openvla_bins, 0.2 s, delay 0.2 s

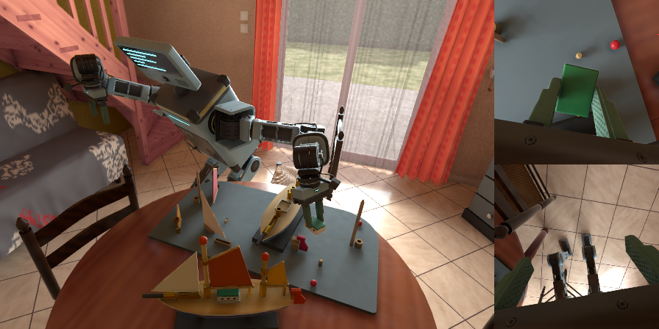R -601 -197 1208, -1 86 51, -71 -37 60, 110. L 212 177 924, 17 96 23, -83 26 -49, 38. Base. Camera 779, 1 -86 -51

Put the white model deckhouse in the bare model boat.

128 128 128 128 128 128 255 112 107 155 126 176 157 65 128 128 128
